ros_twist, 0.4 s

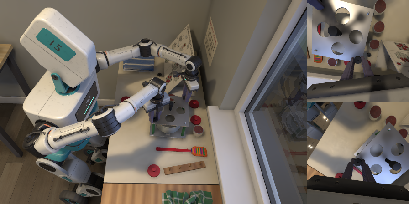R 435 116 153, 0 0 -100, 71 70 0, 28. L 568 308 152, 1 0 -100, -52 86 0, 28. Base. Camera 558 -571 1172, -12 61 -78, 97 25 5

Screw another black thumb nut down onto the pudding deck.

right_twist: {linear: {x: 0.001, y: 0.000, z: 0.000}, angular: {x: 0.00, y: 0.00, z: -0.57}}
right_gripper: {position: 0.043}
left_twist: {linear: {x: 0.001, y: 0.002, z: 0.000}, angular: {x: 0.01, y: 0.01, z: -0.56}}
left_gripper: {position: 0.043}
cmd_vel: {linear: {x: 0.000, y: 0.000}, angular: {z: 0.000}}
